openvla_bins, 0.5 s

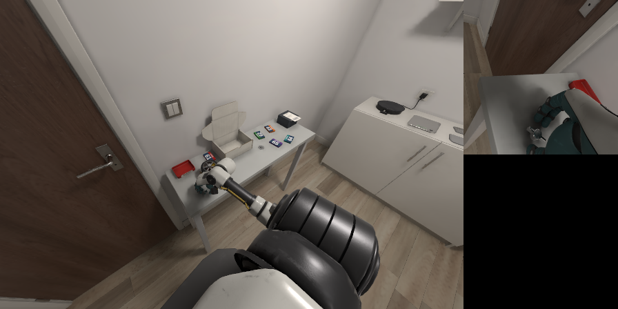R -133 188 790, -1 71 71, -98 -16 15, 33, tips 15 23 124, 23 71 125, 6 71 125, -10 41 63, -21 39 57. Base. Head -48 45. Camera 708, 1 -71 -71

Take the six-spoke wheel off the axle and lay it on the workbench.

129 88 107 128 150 151 85 128 128 128 128 128 128 128 128 128 128 127 129 128 128 129 128 128 128 128 128
